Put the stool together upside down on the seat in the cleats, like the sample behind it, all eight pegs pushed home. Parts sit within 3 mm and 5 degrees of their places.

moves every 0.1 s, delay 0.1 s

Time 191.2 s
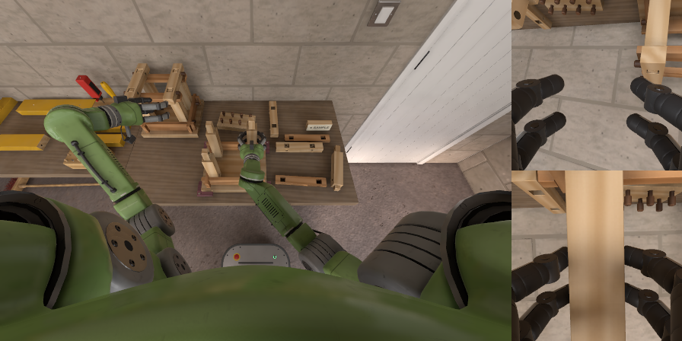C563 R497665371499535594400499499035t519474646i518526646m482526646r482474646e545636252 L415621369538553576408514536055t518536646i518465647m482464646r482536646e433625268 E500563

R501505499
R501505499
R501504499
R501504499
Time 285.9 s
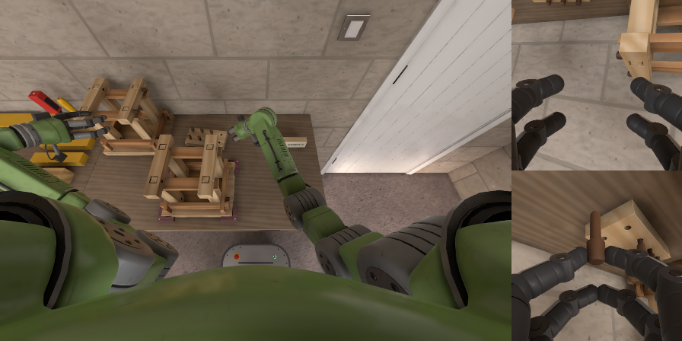C564 R479669381456579544427497432010t519487646i518513646m482506644r482495644e536629282 L371620351538553576408514536055t518536646i518465647m482464646r482536646e410613267 E500563

R503490481484516503500
R503489479481519503500
R502489478479520502500
R502489477479520502500
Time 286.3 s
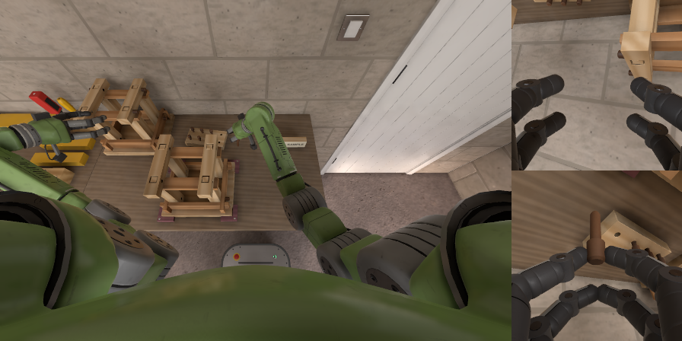C563 R479666374462586534414480454010t519487646i518513646m482506644r482495644e533625283 L371619352538553576408514536055t518536646i518465647m482464646r482536646e409614268 E500563

R502488476479521503500
R503488476478521503500
R504488476478521503500
R504488476478521503500
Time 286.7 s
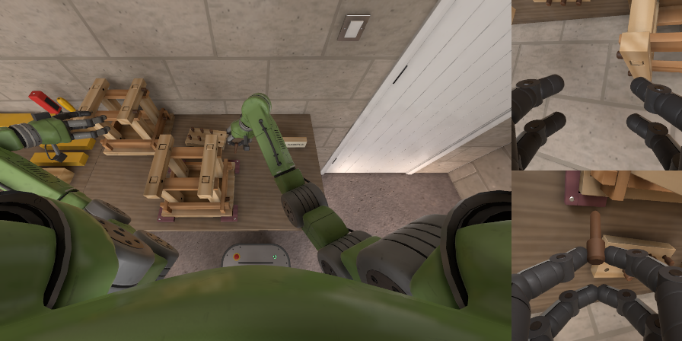C564 R480661364467593518406468490010t519487646i518513646m482506644r482495644e533620284 L371619352538553576408514536055t518536646i518465647m482464646r482536646e410614268 E500563

R504489476478520503500
R503488477478520503500
R503489477478521503500
R504489476478521503500
